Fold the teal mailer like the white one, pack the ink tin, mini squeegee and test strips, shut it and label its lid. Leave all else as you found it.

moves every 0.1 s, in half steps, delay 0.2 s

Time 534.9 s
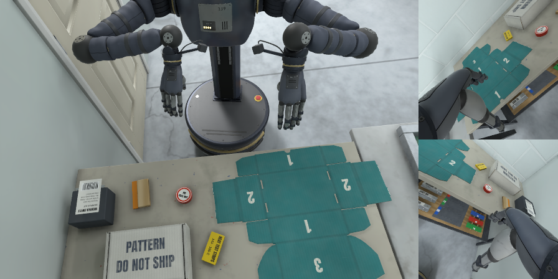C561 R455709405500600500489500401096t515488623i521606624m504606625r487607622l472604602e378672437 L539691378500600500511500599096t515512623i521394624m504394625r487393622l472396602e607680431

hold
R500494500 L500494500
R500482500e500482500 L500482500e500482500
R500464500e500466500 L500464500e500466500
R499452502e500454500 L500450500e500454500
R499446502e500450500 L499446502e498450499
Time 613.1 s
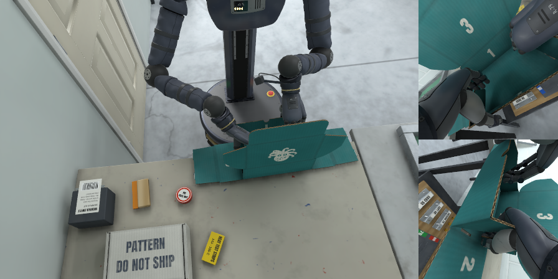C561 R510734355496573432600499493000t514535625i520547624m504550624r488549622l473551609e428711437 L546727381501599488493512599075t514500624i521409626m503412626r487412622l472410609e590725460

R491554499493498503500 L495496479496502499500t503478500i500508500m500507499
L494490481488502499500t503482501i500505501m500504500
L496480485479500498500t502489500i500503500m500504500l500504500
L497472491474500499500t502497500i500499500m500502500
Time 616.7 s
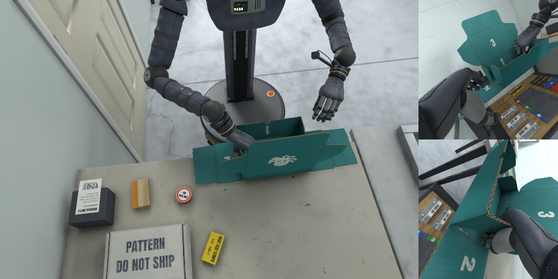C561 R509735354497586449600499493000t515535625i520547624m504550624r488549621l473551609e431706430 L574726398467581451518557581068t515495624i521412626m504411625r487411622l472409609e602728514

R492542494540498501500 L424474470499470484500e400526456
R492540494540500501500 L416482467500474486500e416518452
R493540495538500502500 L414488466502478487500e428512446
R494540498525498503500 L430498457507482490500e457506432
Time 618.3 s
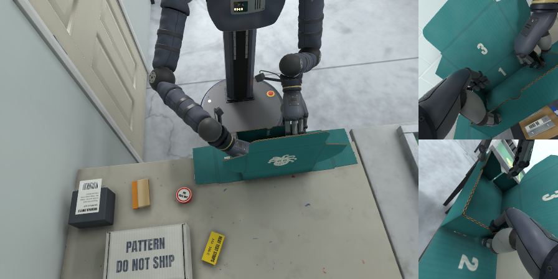C561 R509735353499598483600499493000t513536625i520549625m504550624r488550622l473551609e438700421 L546718373501593464498536593071t514498624i521412626m504411625r487411622l472409609e581730466

Lt501495500
R494540501503500502500
R495542504491500503500 Lt501495500
R495542507478500504500 Lt501495500
R494544508472498505500 L500504493t501495500
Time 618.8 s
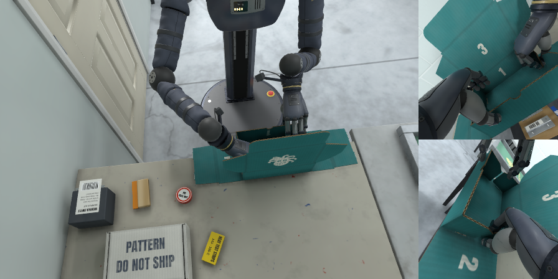C561 R509735353499598479600499493000t513536625i521548625m504550624r488550622l473551609e437701422 L546718373501593464498536593070t515497624i521412626m504411625r487411622l472409609e581730467

R494544505472498505500 Lt501495500
R492546504471500507500 Lt501494500
R492546504471500507500
R491546506469498506500
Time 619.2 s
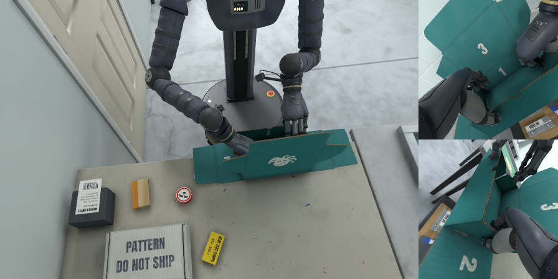C561 R509735354498590456600498493000t513535625i520547624m504550624r488549622l473551609e432705428 L546718373501593464498536593069t515495624i521412626m504411625r487411622l472409609e581730467

R492548504469500506500
R492548504470500509500
R492548504473500508500
R493546503483500508500
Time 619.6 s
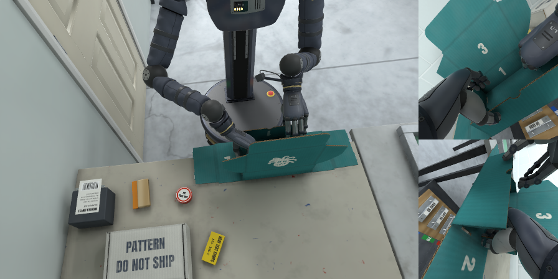C561 R509735354498576436600498493000t514535625i520547624m504550624r488549622l473551609e428709435 L546718373501593464498536593067t515494624i521412626m504411625r487411622l472409609e581730467

R494546501
hold
Lt501497501
hold
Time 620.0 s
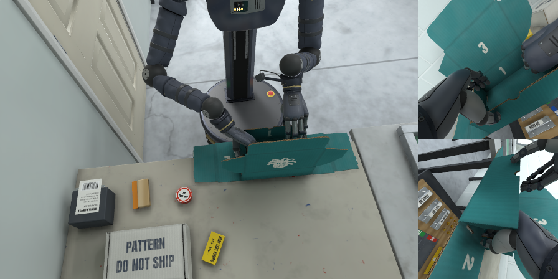C561 R509735354497571430600498494000t514535625i520547624m504550624r488549622l473551609e427711438 L546718373501593464498536593067t515494625i521412626m504411625r487411622l472409609e581730467

hold
L517500511508508503500t501498500e543492493
L536496529517516504500e573486492
R494546501501502506500 L562492533521522505500t500501500e582482498
L577488529522524507500t499503500e577478504
L585486524523526509500
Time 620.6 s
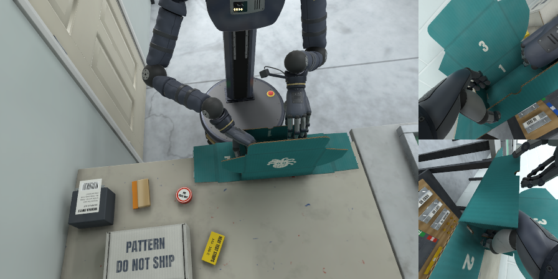C561 R509735354497571430600498494000t514535625i520547624m504550624r488549622l473551609e427711437 L549718377498595469503531595065t516492625i521412626m504411625r487411622l472409609e589728466

L585488524522526510500
L581500526515526513500
L572516525506526516500
L555534523494522520500
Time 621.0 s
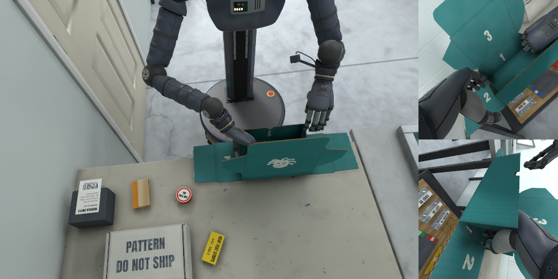C561 R509735354497571430600498494000t514535625i520548624m504550624r488549622l473551609e427711438 L568714385486598487522516596068t515494625i521412626m504411625r487411622l472409609e609723470

L538548519484518523500e503520594
L528556516479514524500
L527558514479512524500
L527558514480512523500
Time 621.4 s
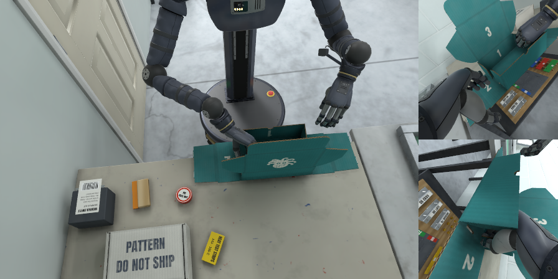C561 R509735354497571430600498494000t514535625i520548624m504550624r488549622l473551609e427711438 L578721391470594483533527590068t515495625i521412626m504411625r487411622l472409609e612725488

L527558514480514523500
L527558514480514523500
L525554513480512523500
L515534506487506513500
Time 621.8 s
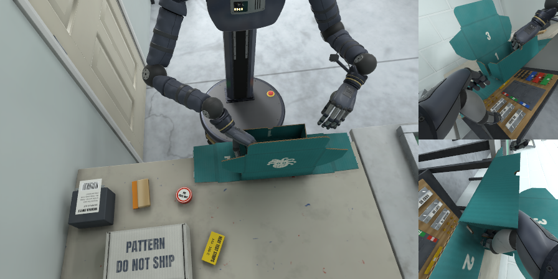C561 R509735354497571430600498494000t514535625i520548624m504550624r488549622l473551609e427711438 L583731394454585474535544583068t515495625i521412626m504411625r487411622l472409609e610727499

L504514498495502504500
L499504494
hold
L501508496500500500500
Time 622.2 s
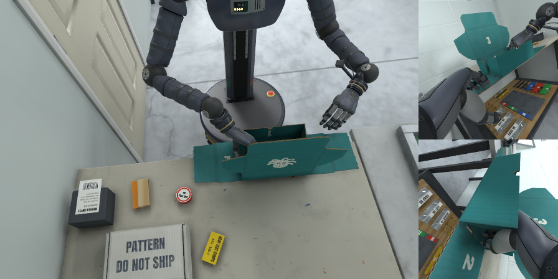C561 R509735354497571430600498494000t514535625i520548624m504550624r488549622l473551609e427711438 L586737396445577468534556575068t515495625i521412626m504411625r487411622l472409609e606728503

L501536496493496503500
L503566495485490507500
L503584495483488508500
L503582492481488506500
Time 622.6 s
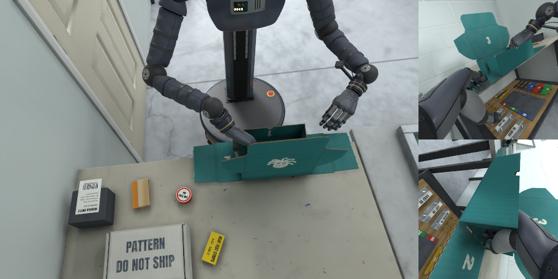C561 R509735354497571430600498494000t514535625i520548624m504550624r488549622l473551609e427711438 L586742396444575464532559574068t515495625i521412626m504411625r487411622l472409609e601730505

L503576478489492505500l497506503
R497546501 L506564463498494506500l498513506
R498546499 L507542454l495517509
L506522456517500504500r499502500l490521511
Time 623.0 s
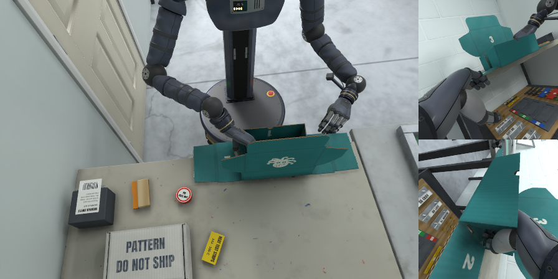C561 R508735355497571429600498494000t514536625i520548625m504550624r488549622l473551609e427711438 L587752394445564447525573564068t515495625i521412626m504411625r489409622l479392599e591733502

L507498466519504504500r499502500l490523511
L503476478519506504500r500501500l487525511
L499460480518510502500l486520509
L494452474514514500500l486517505
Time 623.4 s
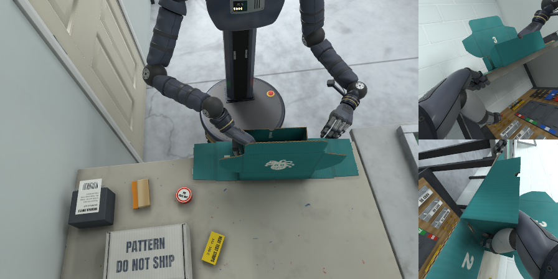C561 R508735354495571430600499492000t514535625i520548624m504550624r488548621l473551609e427711437 L588749388444564447525574563068t515495625i521412626m504411625r490412622l479401604e594733498

L489446459509518497500r499498500l488513503
L483440450503522492500l495508501
L473442450498524489500l500493498
L464444456493524488500r499500500l506489498
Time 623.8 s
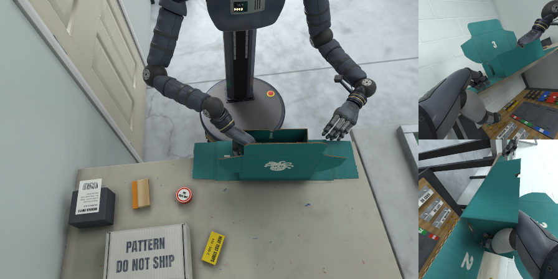C561 R508735354495571430600499492000t515535625i520547624m504550623r488547621l473551609e427711437 L586738383441568456533570563068t515495625i521412626m504411625r489411622l465424613e602730489

L456450458490526490500l506487497
L452454460486528493500r499500500l505492498
L453464463486532495500l502495498
L456472465487532498500l501497499
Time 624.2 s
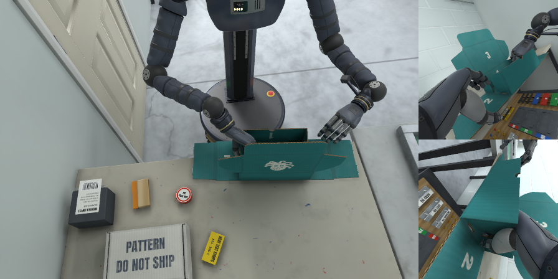C561 R508735354495571430600499492000t515535625i520547624m504549623r488547621l473551609e427711437 L578726375439570463550570551068t515495625i521412626m504411625r488411622l471413610e606726475

L461480468487532501500
L463486472488534504500
L468492473491536503500
L472494474495536504500
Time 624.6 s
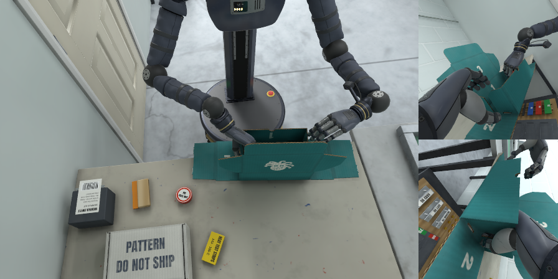C561 R508735354495571430600499492000t515535625i520547624m504549623r488547621l473551609e427711437 L568720369432567471560574530068t515495625i521412626m504411625r488411622l473410609e604721460

L475494473498536503500
L478496475501532503500
L487498484502520501500
hold
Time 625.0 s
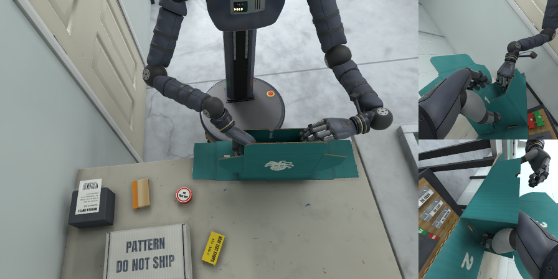C561 R508735354495571430600499492000t515535625i520547624m504549623r488547621l473551609e427711437 L562717365424564488564577510068t515495625i521412626m504411625r488411622l472409609e601711444

hold
hold
hold
hold
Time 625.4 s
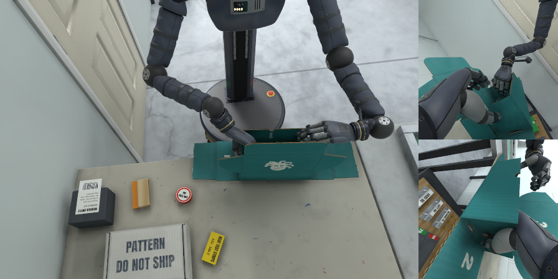C561 R508735354495571430600499492000t515535625i520547624m504549623r488547621l473551609e427711437 L561717365424564492564577506068t515495625i521412626m504411625r488411622l472409609e601710442

L502506494
L503506492
hold
hold
hold
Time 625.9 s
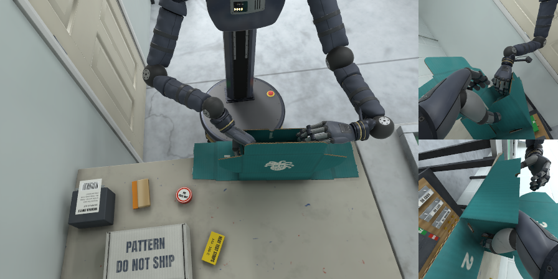C561 R508735354495571430600499492000t515535625i520547624m504549623r488547621l473551609e427711437 L561717364424564492564577507068t515495625i521412626m504411625r488411622l472409609e601709442

L536506483502490494500
L570508468502478489500
L588508461503472488500
L580510460503470488500
L563512454505468486500
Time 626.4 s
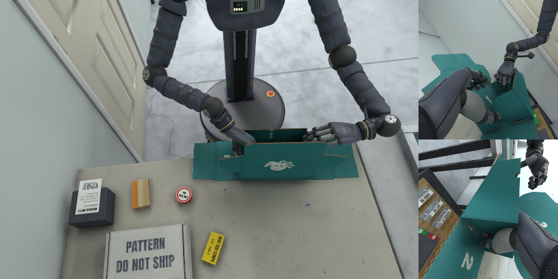C561 R508735354495571430600499492000t515535626i520547624m504549623r488547621l473551609e427711437 L571717361428568486567573514068t515495625i521412626m504411625r488411622l472409609e606707442

L546514447506468487500
L533516440508468488500
L526518438508468488500
L517518436508468488500
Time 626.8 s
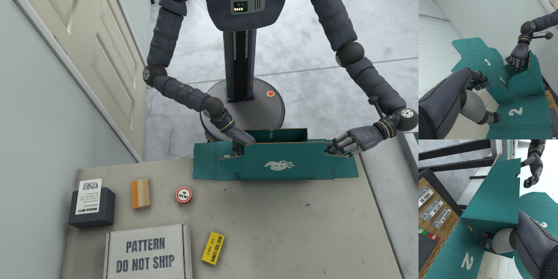C561 R508735354495571430600499492000t515535625i520547624m504549623r488547621l473551609e427711437 L583719353438574474568567529068t515495625i521412626m504411625r488411622l472409609e609706443

L514518437508468488500
L517518436508466488500
L517518436507466490500
L515524440507470490500
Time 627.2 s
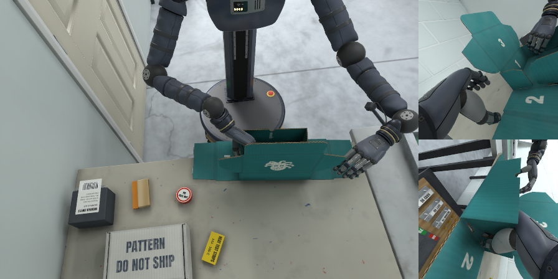C561 R508735354495571430600499492000t515535625i520547624m504549623r488547621l473551609e427711437 L588722339453581465563559551068t515495625i521412626m504411625r488411622l472409609e608703439

L512530447507474490500
L508540467505482493500
L504546491
L503534509500496500500
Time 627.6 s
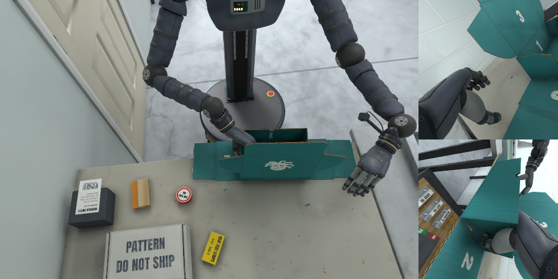C561 R508735354495571430600499492000t515535625i520547624m504549623r488547621l473551609e427711437 L591726328465585461555552565068t515495625i521412626m504411625r488411622l472409609e606701436

L505514521500494500500
L506512526501492498500
L508510527500492500500t502505500
L508510527502492501500t502506499
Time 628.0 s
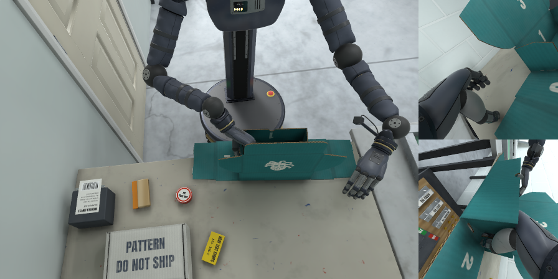C561 R508735354495571430600499492000t515535625i520547624m504549623r488547621l473551609e427711437 L593731331469586459552552568064t514491625i521412626m504411625r488411622l472409609e607707442

L508510527502492501500t502507499
L506510526502492501500t502508499e518520541
L506510526502494501500
L503510517502496501500t503509500
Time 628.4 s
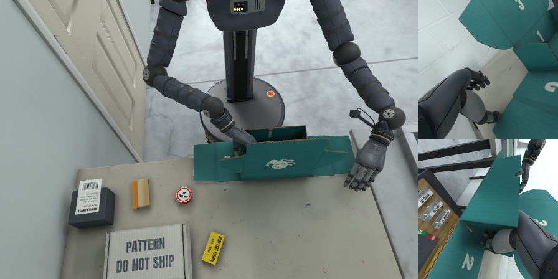C561 R509735354496571430600499493000t514535625i520547624m504550623r488548621l473551609e427711438 L594731336472586457548552571064t514491624i521412626m504411625r488411622l472409609e609711448

L502508504t504509500
L502496494t504510500
L500482493
L498474518502506501500t503508499
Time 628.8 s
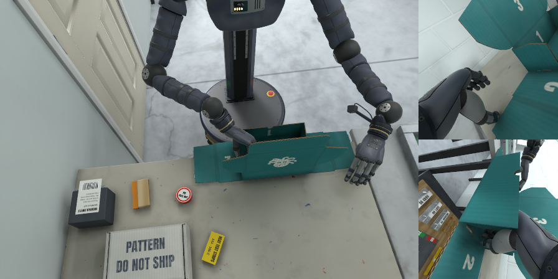C561 R509735355498571430600498495000t514535625i520548625m504550624r488549622l473551609e427711438 L595731340473585456546552572066t514492624i521412626m504411625r488411622l472409609e611713453

L496476545500514500500t500500499
L493488570499520502500t498495500
L491498584499522504500
L491504588501524503500t499496501
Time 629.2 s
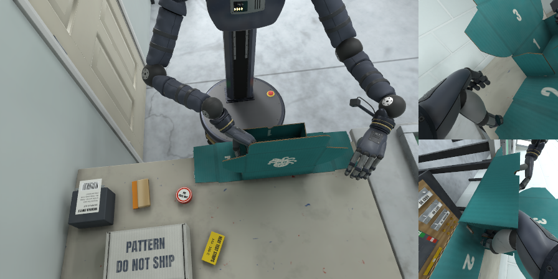C561 R509735355498571430600498495000t514535625i520548625m504550624r488549622l473551609e427711438 L595725347470585457550552569073t517500624i521412626m504411625r488411622l472409609e615714459

L491504588499526502500
L490506590498526503500
L490506590499526504500
L490506590501526503500
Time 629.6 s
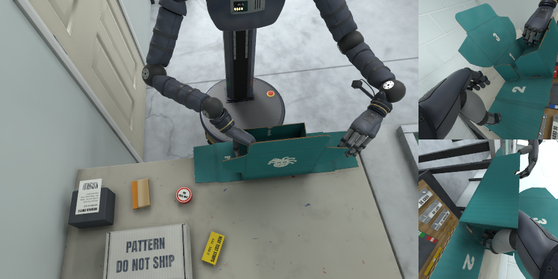C561 R509735355498571430600498495000t514535625i520548625m504550624r488549622l473551609e427711438 L592724364463584461559554560069t515495624i521412626m504411625r488411622l472409609e619716470

L491504584501524503500
L495504550501516503500
L498504513
hold
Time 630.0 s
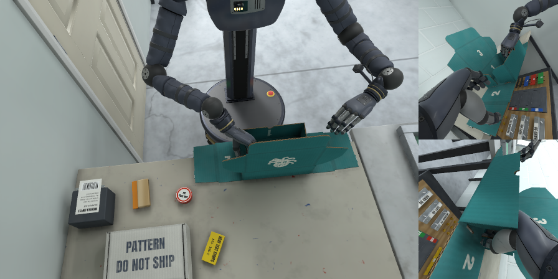C561 R509735355498571430600498495000t514536625i520548625m504550624r488549622l473551609e427711438 L590725386454583468568556547068t515495625i521412626m504411625r488411622l472409609e623718485

hold
L510530492499514504500
L517556490496528509500
L513570485496530509500
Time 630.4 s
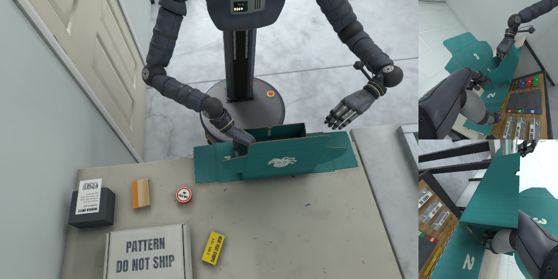C561 R509735355498571430600498495000t514536625i520548625m504550624r488549622l473551609e427711438 L590725387453583469569556545068t515495625i521412626m504411625r488411622l472409609e622718484

L506568480498524506500
L503548468499516502500
L501522452500510500500
L500502447501506498500
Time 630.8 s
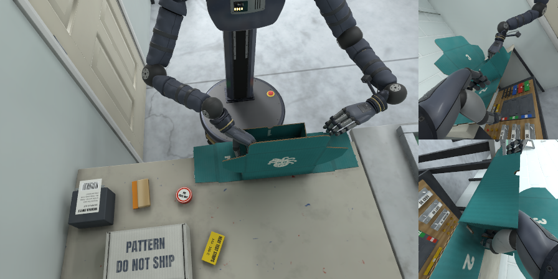C561 R509735355498571430600498495000t514536625i520548625m504550624r488549622l473551609e427711438 L592738385443579477573562530068t515495625i521412626m504411625r488411622l472409609e619717473

L498490453501504498500
L497472469t499500500
L494456484
L488446492
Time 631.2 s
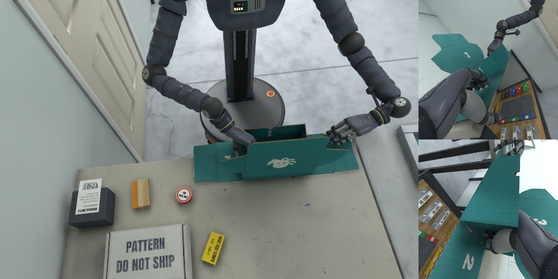C561 R509735354497571430600499494000t514535625i520547624m504550624r488548621l473551609e427711438 L592737376442579479574561526069t516496624i521412626m504411625r488411622l472409609e618714463

L484440491t498498500
L478436493
L474432492t498497500
L465430491502502501500
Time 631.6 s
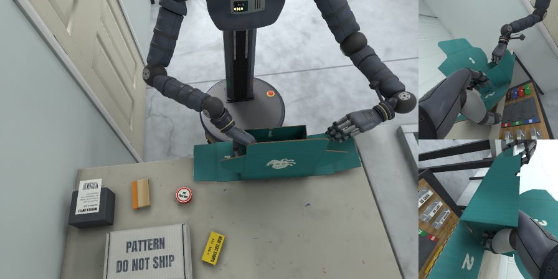C561 R509735354496571430600499493000t514535625i520547624m504550624r488548621l473551609e427711438 L589725375443579479575561526070t516496624i521412626m504411625r488411622l472409609e620713463

L454430490502504501500
L442438489
L435446489
L427456489500502500500
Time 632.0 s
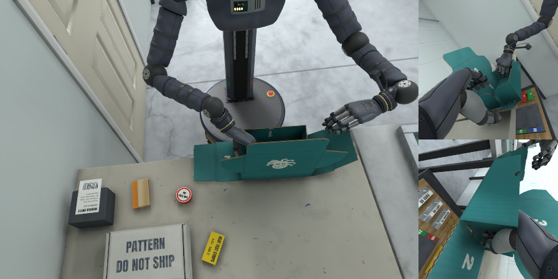C561 R509735354496571430600499493000t514535625i520547624m504550624r488548621l473551609e427711438 L581709375442579480575561526069t514495624i521412626m504411625r488411622l472409609e619711459

L423464489
L420478489502502501500
L423490489502502501500t500498500
L431506487
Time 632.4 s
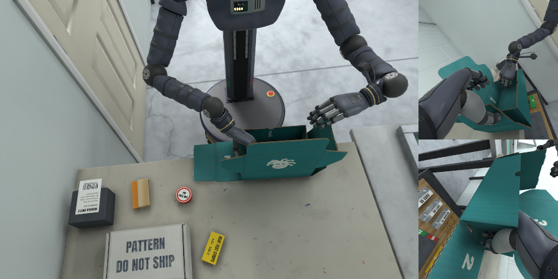C561 R509735354496571430600499493000t514535625i520547624m504550624r488548621l473551609e427711438 L565700374442579481575561525068t514495624i521412626m504411625r488411622l472409609e615711454

L442516489499502502500t501498500
L451522491
L458524491
L474518492
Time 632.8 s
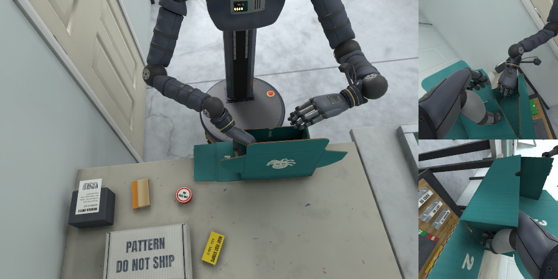C561 R509735354496571430600499493000t514535625i520547624m504550624r488548621l473551609e427711438 L553700373442579481575561524069t514495624i521412626m504411625r488411622l472409609e610713452

Lt501496500
hold
L500506493t502496500
L506504492
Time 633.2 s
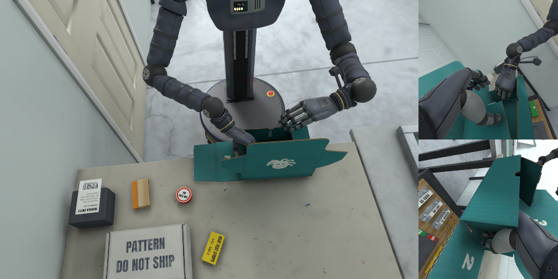C561 R509735354496571430600499493000t514535625i520547624m504550624r488548621l473551609e427711438 L547702372442579481575561523069t514496624i521412626m504411625r488411622l472409609e607714452

L538494490502502501500
L578484488501506503500
L603484488499506504500t501500501
L609492490500504507500
